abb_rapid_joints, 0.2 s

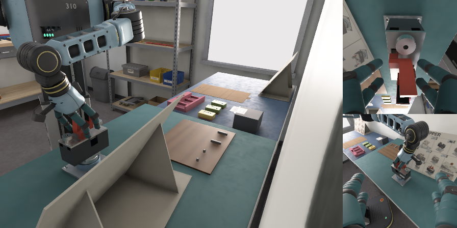R joints -33 50 60 127 -53 90 -137, 325 -302 352, 30 83 -48, 93 -37 -6, 112, tips 19 -66 131, 19 66 131, -19 66 131, -19 -66 131. L joints 85 -12 -100 58 -87 102 -85, 427 -42 146, -17 35 -92, -90 -43 1, 55, tips 19 36 131, 19 -36 131, -19 -37 131, -19 37 131. Torso joints 798. Base. Camera 1032 -160 460, -74 52 -42, 56 83 4
T_ROB_R: MoveAbsJ [-32.5,50.4,59.7,127.1,-53.1,89.7,-136.9], vmax, fine, tool0;
T_ROB_R: g_MoveTo 111.7;
T_ROB_R: Set_thumb [18.6,-65.8,131.2];
T_ROB_R: Set_index [18.6,65.7,131.2];
T_ROB_R: Set_middle [-18.6,65.7,131.2];
T_ROB_R: Set_ring [-18.6,-65.7,131.2];
T_ROB_L: MoveAbsJ [84.7,-11.6,-100.4,57.5,-87.3,101.8,-85.1], vmax, fine, tool0;
T_ROB_L: g_MoveTo 55.2;
T_ROB_L: Set_thumb [18.6,35.8,131.3];
T_ROB_L: Set_index [18.6,-35.6,131.1];
T_ROB_L: Set_middle [-18.6,-36.8,131.4];
T_ROB_L: Set_ring [-18.6,36.7,131.4];
Set_torso [797.5];
Set_base [0.0,0.0,0.0];

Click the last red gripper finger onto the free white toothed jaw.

T_ROB_L: MoveAbsJ [85.5,-11.2,-99.8,58.4,-86.7,102.6,-84.7], vmax, fine, tool0;
T_ROB_L: g_MoveTo 55.5;
T_ROB_L: Set_thumb [18.7,36.0,131.4];
T_ROB_L: Set_middle [-18.6,-37.2,131.3];
T_ROB_L: Set_ring [-18.6,37.1,131.4];
